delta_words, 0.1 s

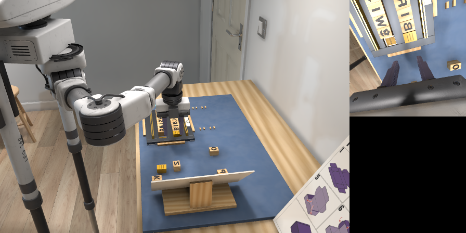R -20 601 933, 0 100 0, 100 0 10, 43. Base. Camera 677, -1 50 86, 100 3 0

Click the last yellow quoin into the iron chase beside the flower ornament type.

R left 14 up 1 near 54 cw 1 B500500500
